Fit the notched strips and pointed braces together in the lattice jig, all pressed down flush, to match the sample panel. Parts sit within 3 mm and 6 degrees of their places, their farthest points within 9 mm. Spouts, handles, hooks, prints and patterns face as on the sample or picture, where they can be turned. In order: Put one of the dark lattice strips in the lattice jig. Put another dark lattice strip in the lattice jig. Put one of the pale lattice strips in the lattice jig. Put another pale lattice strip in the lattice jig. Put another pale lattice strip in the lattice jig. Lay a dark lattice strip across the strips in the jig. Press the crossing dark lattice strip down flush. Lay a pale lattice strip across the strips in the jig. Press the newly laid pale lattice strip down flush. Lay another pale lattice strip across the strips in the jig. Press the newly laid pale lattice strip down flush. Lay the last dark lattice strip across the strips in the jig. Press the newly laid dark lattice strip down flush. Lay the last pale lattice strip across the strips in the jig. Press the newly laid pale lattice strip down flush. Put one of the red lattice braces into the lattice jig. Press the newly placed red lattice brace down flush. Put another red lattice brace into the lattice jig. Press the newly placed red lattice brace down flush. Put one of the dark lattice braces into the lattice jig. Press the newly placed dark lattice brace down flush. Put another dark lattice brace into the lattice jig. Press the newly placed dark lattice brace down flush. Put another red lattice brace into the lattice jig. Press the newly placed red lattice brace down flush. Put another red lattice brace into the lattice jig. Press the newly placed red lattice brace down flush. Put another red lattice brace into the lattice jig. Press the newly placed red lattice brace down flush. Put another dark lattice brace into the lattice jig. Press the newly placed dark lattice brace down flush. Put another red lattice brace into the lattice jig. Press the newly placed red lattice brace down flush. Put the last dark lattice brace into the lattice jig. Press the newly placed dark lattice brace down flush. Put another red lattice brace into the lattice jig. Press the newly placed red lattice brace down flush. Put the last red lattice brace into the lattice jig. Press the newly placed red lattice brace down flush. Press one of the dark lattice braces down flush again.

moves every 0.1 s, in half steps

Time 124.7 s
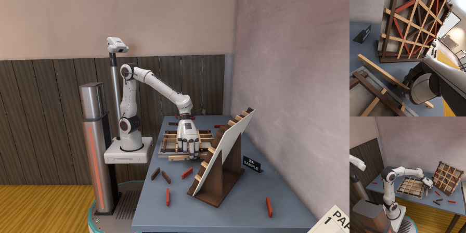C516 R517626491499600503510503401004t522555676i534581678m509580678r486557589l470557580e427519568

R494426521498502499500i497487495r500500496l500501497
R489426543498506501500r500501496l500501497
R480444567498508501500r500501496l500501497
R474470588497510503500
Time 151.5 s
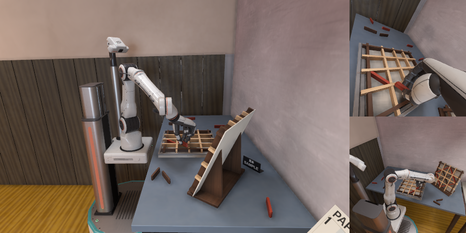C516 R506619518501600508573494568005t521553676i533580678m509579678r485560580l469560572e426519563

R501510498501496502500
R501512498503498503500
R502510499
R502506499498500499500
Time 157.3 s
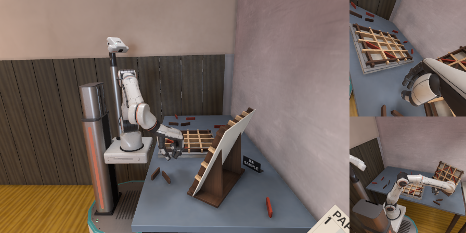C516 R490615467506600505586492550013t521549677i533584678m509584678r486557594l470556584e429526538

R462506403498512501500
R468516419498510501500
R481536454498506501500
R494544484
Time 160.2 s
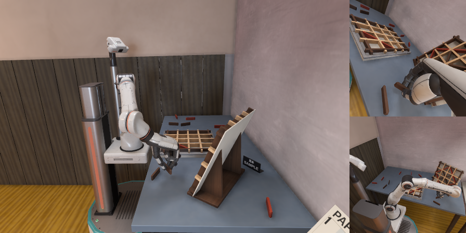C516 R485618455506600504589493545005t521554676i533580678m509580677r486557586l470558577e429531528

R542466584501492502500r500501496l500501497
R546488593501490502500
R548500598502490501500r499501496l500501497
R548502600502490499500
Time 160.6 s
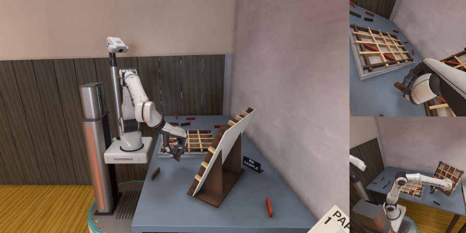C516 R495615475504600504586494551005t521554676i533580678m509580677r486558582l469559574e430525541

R548502600504490499500
R548502598504490501500r500502498l500501499
R550502598504490501500
R550502600504490499500
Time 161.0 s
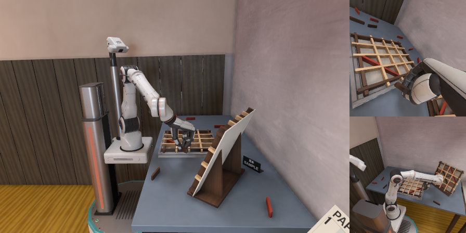C516 R505615496503600506582495557005t521554676i533580678m509580677r486560580l469560572e429522552

R548502600502490499500
R547502595502490499500
R549502596504492499500
R550502598504492499500
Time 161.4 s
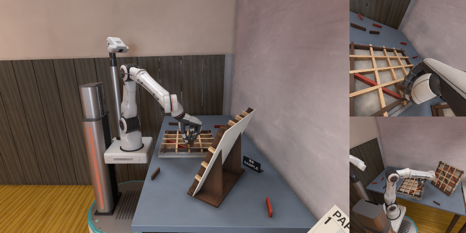C516 R516615517501600507578494563005t521554676i533580678m509580677r486560580l469560572e428520560

R548500598502490499500
R543504588502490499500
R534514567502494499500
R520522541502496499500
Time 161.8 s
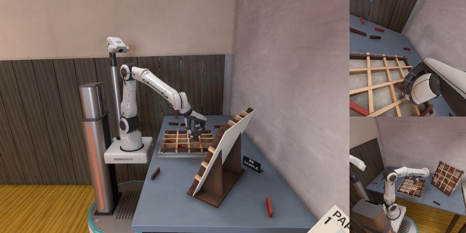C516 R524617534500600507574495567005t521554676i533580678m509580677r486560580l469560572e428519565

R508518517
R503508503
hold
hold
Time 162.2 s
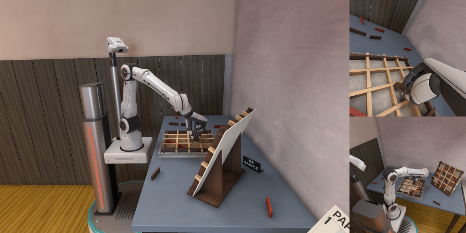C516 R525618535501600508573494568005t521554676i533580678m509580677r486560580l469560572e429519564

hold
hold
hold
R501502498
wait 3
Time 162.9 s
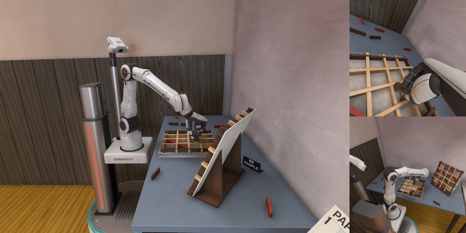C516 R525618535501600508573493568005t521554676i533580678m509580677r486560580l469560572e429519564

R498504499500504500500
R498508499501508502500
R500510500503506503500
R500512500
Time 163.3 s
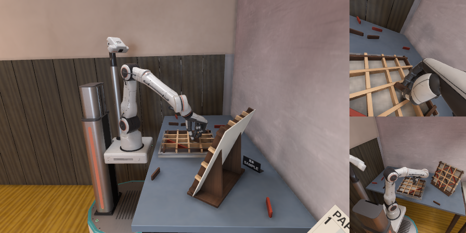C516 R525620535500600510576494565005t521554676i533580678m509580677r486560580l469560572e429519564

R501510498
R502508499
R501508498497500497500
R498508501493500494500
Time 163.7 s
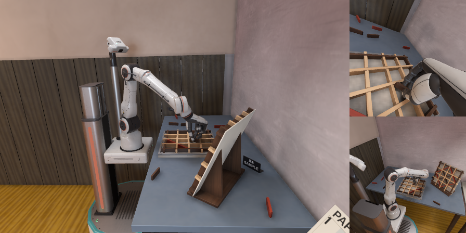C516 R525621534501600509576493565005t521554676i533580678m509581678r486560580l469560572e430520563

R495512503491500494500
R497514503
R498512501497500497500
hold
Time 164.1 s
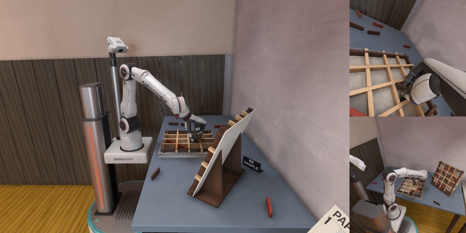C516 R525623535505600505576493565005t521554676i533580678m509581677r486560580l469560572e427519566

R500504500500500500500
R500504500
Rt501514496i499492498m500493497r500501500
Rt500505499i500497499m500498499
Rt500499500i500501500m500501500r500499500
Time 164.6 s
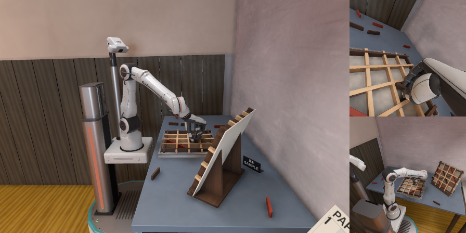C516 R525623535504600505576493565005t521554676i534580678m509581677r486560580l469560572e427519566

Rr500499500
Rt500498500i499502500m500502500
hold
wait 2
R500500500t500499500r500500504l501497503
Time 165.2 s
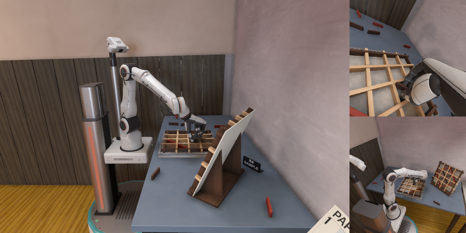C516 R525623535504600505576494565011t521551677i533582678m509583678r486559580l469560572e427519565

R500486500i501501500r500499505l500498504
R500472500t500499500r500498510l501497508
R503468503501500498500l500499505
R509474505502500494500r499499506
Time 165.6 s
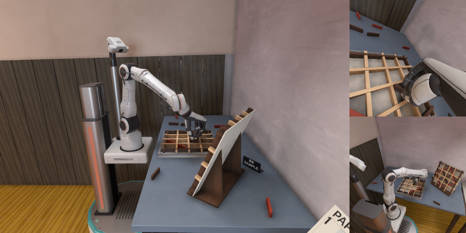C516 R525618535505600505576493565012t521550677i534583678m509583678r486557589l469556580e426519567

R521488508l500500502
R528500510502500501500r500500503l501500502
R521512508l501500502
R506518502l501500502
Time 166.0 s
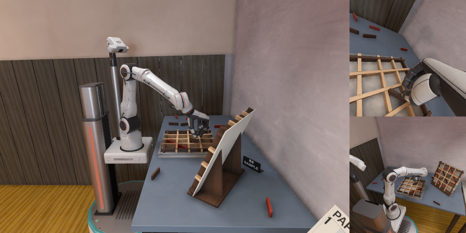C516 R530617536506600506575492565012t521550677i534583678m509583678r486557593l469556582e428519566

R498520499l500500502
R498520499
R500520500t501499500l500499501
R498520499
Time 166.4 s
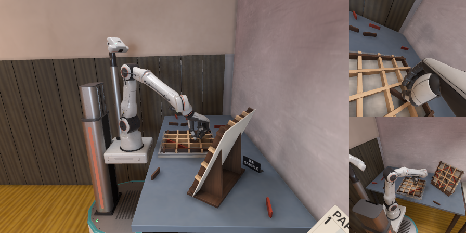C516 R530620536506600506576491565012t521550677i534583678m509583678r486557594l469556584e429519565

R497520497
R495518497
R497518497t499498501
R498518499t499496501
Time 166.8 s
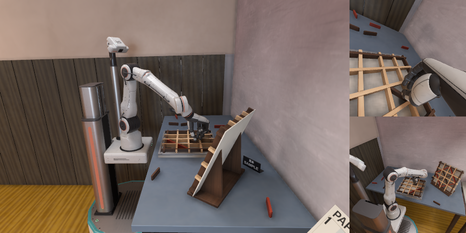C516 R529621536506600506576492565009t523553675i534583678m509583678r486557594l469555584e429519564

Rt498495502
Rt498494502
R498516501t498493502
R499506502
R499494504t498492502
R494476513500498500500t498492502
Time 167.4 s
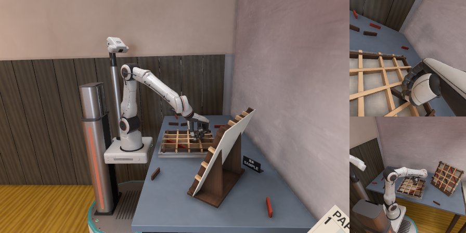C516 R529621536505600506576492565014t521548677i534583678m509583678r486557594l469555584e429519565

R488462530500494500500t499497501
R480472561500490500500t501503499
R468490589500484500500t501504499
R463502602500482500500t501504499
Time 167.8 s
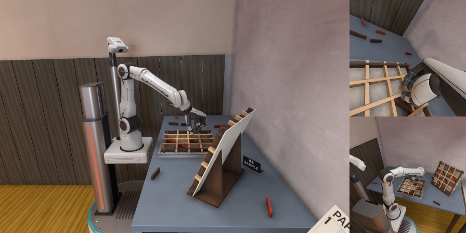C516 R525615548505600506570492571015t521548677i534583678m509583678r486557594l469555584e421518571

R462502604500482500500
R464502602502482501500
R464502602502482501500
R463502602502482501500
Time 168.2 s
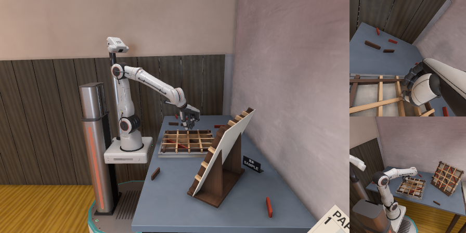C516 R517615570505600505561493579013t521549677i534583678m509583678r486557594l469555584e410518577

R462502604502482501500
R464502604502482501500
R465502600502482501500
R463500602504482501500
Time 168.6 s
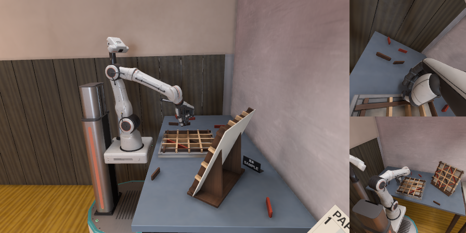C516 R509615592504600505550494587013t521549677i534583678m509583678r486557594l469555584e399520577

R462500604504482501500
R464500602504482501500
R464502602502482501500
R464502602502484501500
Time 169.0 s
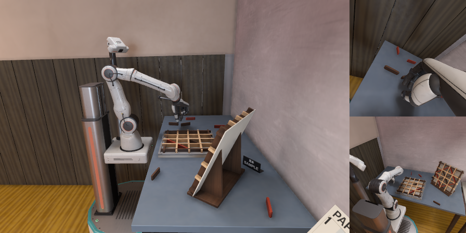C516 R502615614502600505538495593013t521549677i534583678m509583678r486557594l469555584e395521572

R462500604504484501500
R466502598504482499500
R470508589504484499500
R480528561504490501500
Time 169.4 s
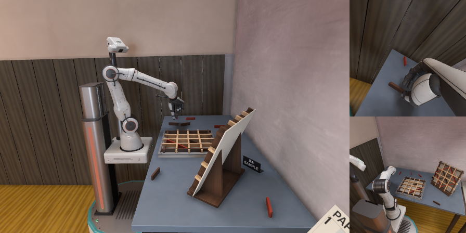C516 R494616636501600505526495597013t521549677i534583678m509583678r486557594l469555584e397521567

R491542525
R498532506
R500512500502500499500
hold
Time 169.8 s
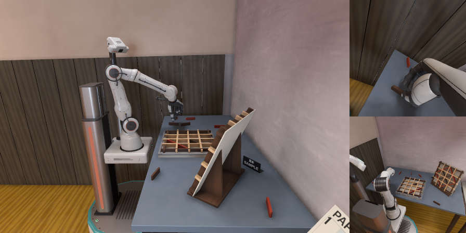C516 R493622639501600506524494597013t521549677i534583678m509583678r486557594l469555584e400520567

hold
R500514500
R500526500
R500532500
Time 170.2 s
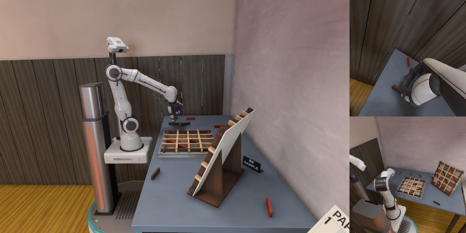C516 R493624639501600506524494597013t521549677i534583678m509583678r486557594l469555584e401520568

R500530500
R501528498
R501522498
R500512500
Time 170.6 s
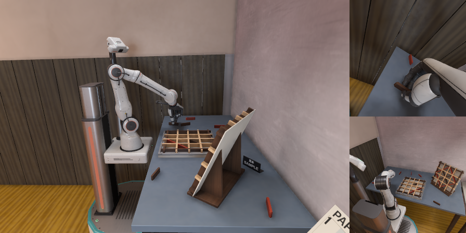C516 R493629639501600506524494597013t521549677i534583678m509583678r486557594l469555584e404519569

hold
hold
R501502498
Rt500503500i500497500m500498500
Rt500505500i500495500m500496500
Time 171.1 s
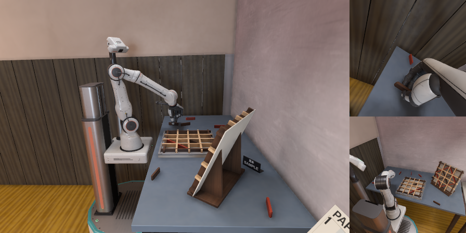C516 R493630639501600506524494597012t521550677i534583678m509583678r486557594l469555584e404519569

Rt500505500i500495500m500496500
Rt501500500i499499500m500499500
Rt501507497i499496498m500498498r500500499l501501499
Rt502515495i498493497m499494497r500500496l501501496
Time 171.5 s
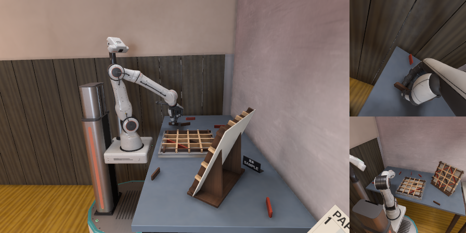C516 R493630639501600506524494597008t521552677i534580678m509581678r486557593l470555584e404519569

R500496500t502521492i498491496m499492496
R499468498t502519494i498491497r500500496l501501496
R501440490502502501500r500500496l501501497
R509432459502508501500t502518494r500500496l501501497
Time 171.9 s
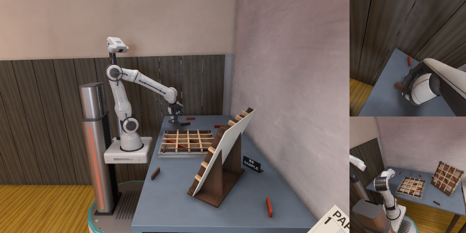C516 R493623638501600507525493597005t521554676i534580678m509580677r486557588l470557579e400520568

R513444427499514502500r500501496l500501497
R517468403499518502500r500501496l500501497
R520492394499520502500
R520502385497522503500r499501496l500501497
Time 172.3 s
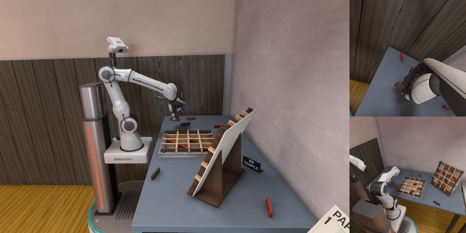C516 R496615620502600508536492593005t521554676i534580678m509580677r486558583l470558575e390522571

R520504385497522503500
R520504387497522503500
R520504385497522503500r500502498l500501499
R522504386497522503500
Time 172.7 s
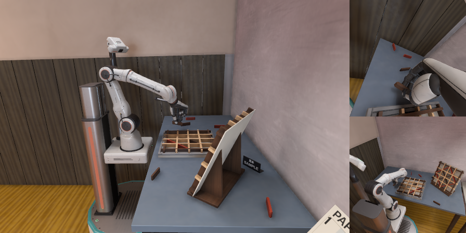C516 R500615595502600509552492585005t521554676i534580678m509580677r486559580l469559573e391522579

R522506388497522503500
R520504385497522503500
R520504387497522503500
R520504387497522503500
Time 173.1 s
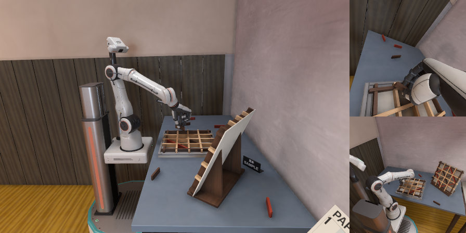C516 R505615572501600509565492576005t521554676i534580678m509580677r486560580l469560573e400520583

R518506393498520501500
R513514421496516501500
R508524453496510501500
R504520478
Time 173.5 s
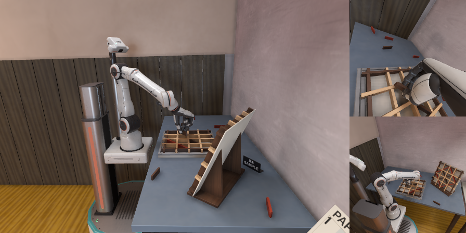C516 R507617556501600509573493568005t521554676i534580678m509580677r486560580l469560573e409519580

hold
hold
hold
R498504499499504502500
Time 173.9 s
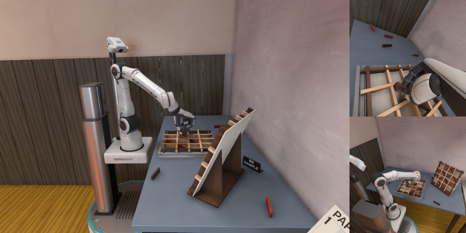C516 R508618554501600508574493567005t521554676i534580678m509580677r486560580l469560573e409519580

R499508498501506502500
R501510498
R502512499502502501500
R502510499502500501500
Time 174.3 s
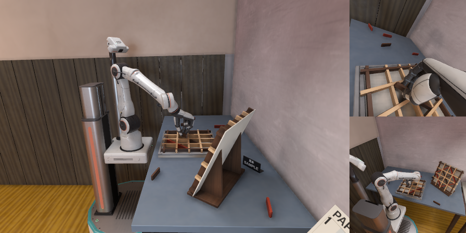C516 R508620554500600509576494565005t521554676i534580678m509580677r486560580l469560573e410519579

R503508497500500500500
R501506498497500497500
R498510501493500494500
R495512503493500494500t501517494r499501499
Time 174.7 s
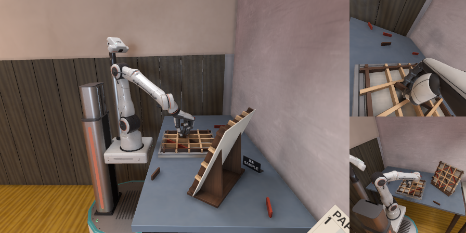C516 R508621553502600507576494565005t521554676i534580678m509581677r486560580l469560573e409519580

R497514503493500494500
R498512499
R498508499
hold
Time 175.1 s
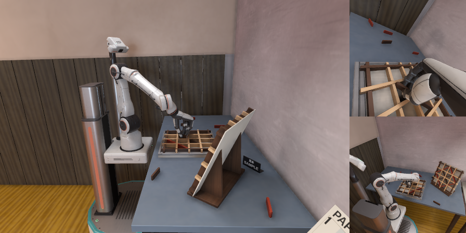C516 R508623554505600504575493565005t521554676i534580678m509581677r485561579l469560572e407519581

hold
Rt500513496i499493498m500494498
Rt500504499i500497499m500498499
Rt500499500i500501500m500501500
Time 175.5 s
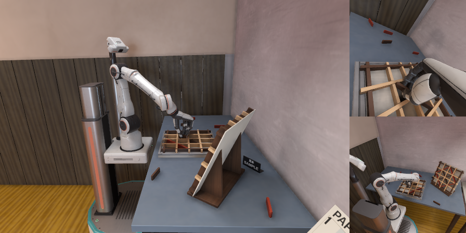C516 R508623554505600504575493565006t521553676i534580678m509581677r485561579l469560572e407519581

Rt500499500m500501500
Rt500499500i499502500m500502500
hold
R500500500
R500488500t500499500
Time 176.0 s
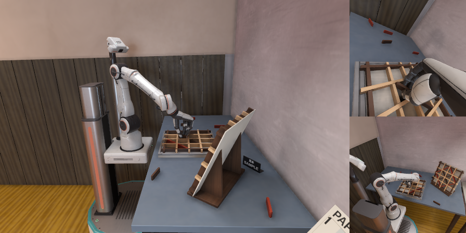C516 R508623554505600504575494565010t521552676i533583678m509583677r485561579l469560572e407519581

R500474500m500499500
R504468501502500499500
R512472503503500497500t500499500i500501500r501500504l500497504
R523488508m500501500r501498505l500498504
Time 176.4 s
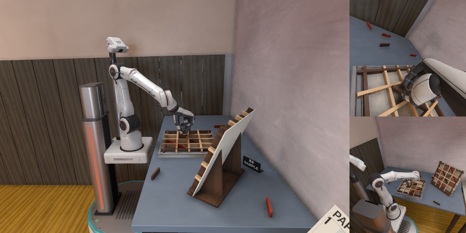C516 R509616554506600505575492565011t521550676i533583678m509582677r486560581l469558575e406519582

R530502512r501497510l500498506
R521512508t500499500r500499506l500499503
R506516502r499500505l502497505
R498518499r499500503l502498504
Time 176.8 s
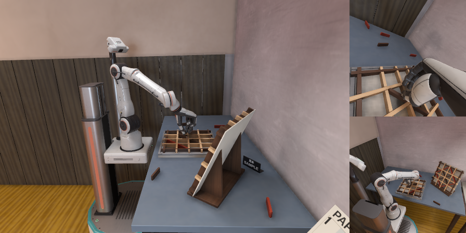C516 R513618556506600506575492565012t521550676i533584678m509584677r486558590l469555581e408519580

R498518499l501499504
R499520498r500500503
R499518498t501499501r500499502l500500502
R497518497r500499502
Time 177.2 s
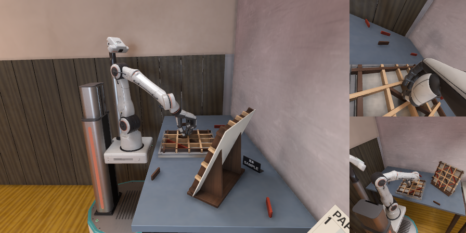C516 R513621555506600506575492565012t521551676i533584678m509584677r486558593l470555584e409519579

R495518497t501498501
R496518499
R498518501t500494502
Rt500493502
R498518501t500492502
R498516501
R499506502t500491502
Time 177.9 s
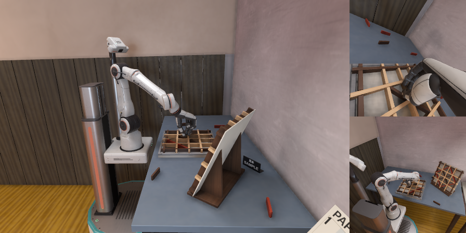C516 R512621555506600505575492565009t521553676i533584678m509584677r486557594l470555584e409519579

R500494506t500490502
R502476517502496501500t501490502
R504462532502492501500t500497501
R511472561500486500500t500504500
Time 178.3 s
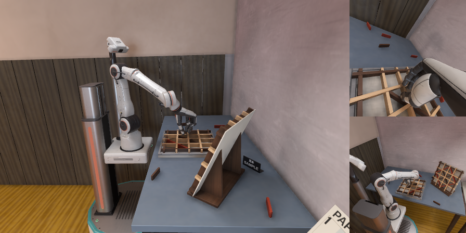C516 R513616558505600506573492567019t522544678i533584678m509584677r486557594l470555584e407519580

R514492589500480500500t500505499
R516502604500478500500t500504499
R517502606502478499500t500502499
R518500604502476499500
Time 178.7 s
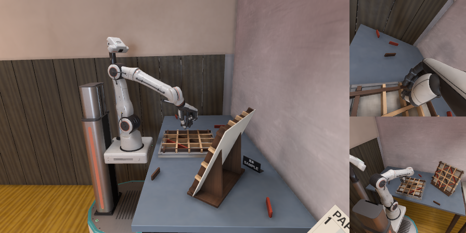C516 R516615579504600505562493578014t522549677i533584678m509584677r486557594l470555584e405519578

R516500604502476499500
R515502606502476499500
R515502606502478499500
R518502604502478499500
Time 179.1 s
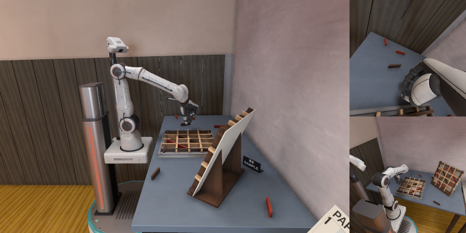C516 R520615601503600505547494588013t522549677i533584678m509584677r486557594l470555584e410518574

R517502606504476499500
R518502604504476499500
R517500606504478499500
R518500604502478499500
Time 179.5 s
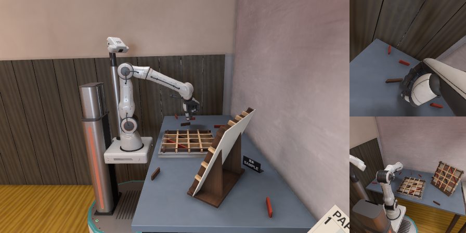C516 R523615624501600506531494595013t522549677i533584678m509584677r486557594l470555584e421518574

R518502604502476499500
R518502604504476499500
R516502604504478499500
R516502604502478499500
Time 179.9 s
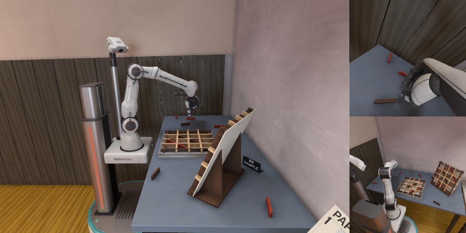C516 R527615647500600506514495599013t522549677i533584678m509584677r486557594l470555584e434520579

R518502604502478499500
R518504602504478499500
R515510591504480499500
R512528557502488499500
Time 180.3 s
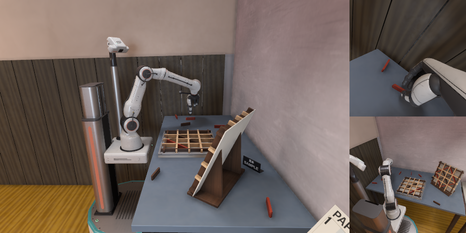C516 R531616668499600505498495600013t522549677i533584678m509584677r486557594l470555584e448525589

R506542524502496499500
R501532504
R501514498
R501502498502500499500
